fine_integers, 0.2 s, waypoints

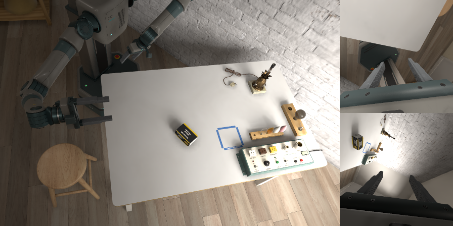R 581 -597 1136, 71 71 2, -25 23 94, 90. L 320 -142 837, -43 -19 -88, -25 -91 32, 80. Camera 962 -929 2016, -17 46 -87, 83 54 13
58121,-59748,113643,3879,17458,15340,9000,31994,-14177,83653,27762,-4679,-5928,7991

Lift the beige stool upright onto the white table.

54695,-61433,110806,6262,18227,16166,9000,29971,-13930,81805,26769,-4211,-6888,7991
